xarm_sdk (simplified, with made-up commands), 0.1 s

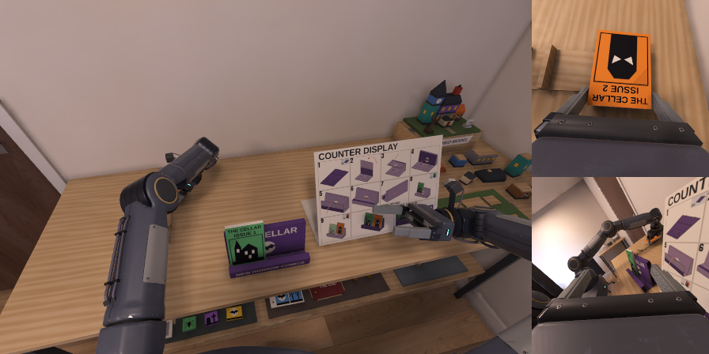R 426 -271 992, 0 100 0, 88 1 -48, 110. L 653 371 807, -13 60 -79, 98 20 0, 110. Base. Camera 56 4 1481, 71 4 -70, 6 -100 0
right.set_servo_cartesian([425.6, -271.0, 991.9, -89.5, -61.3, -0.2])
right.set_gripper_position(849)
left.set_servo_cartesian([652.7, 370.8, 806.7, -179.8, -38.0, 101.6])
left.set_gripper_position(850)
base.move(0.0, 0.0, 0.0)

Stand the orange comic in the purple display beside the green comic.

right.set_servo_cartesian([425.5, -271.1, 992.0, -89.6, -61.2, -0.2])
left.set_servo_cartesian([652.8, 370.8, 806.8, -179.9, -38.0, 101.7])
left.set_gripper_position(796)
base.move(-0.2, -0.2, 0.0)
